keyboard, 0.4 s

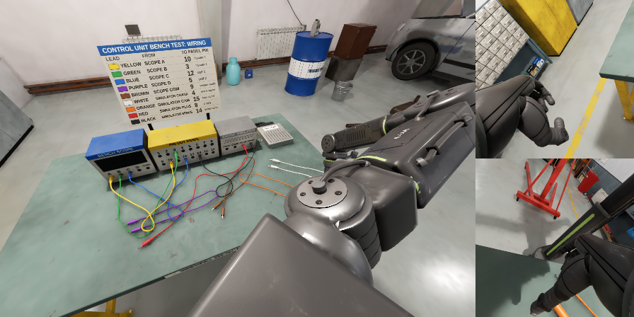R 359 560 348, 7 100 -1, -11 0 -99, 59, tips 13 -10 103, 13 88 104, 5 36 63, -8 34 55, -18 33 50. L -567 416 -243, 1 100 5, 99 0 -17, 14, tips 14 -21 91, 14 -58 92, 5 -37 62, -8 -34 56, -18 -33 50. Base. Head -50 46. Camera 604, 0 72 70, 100 0 0

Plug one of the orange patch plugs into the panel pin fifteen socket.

R> a13 r5 s9 x14 thumb 0 12 -5 index 0 -11 -3
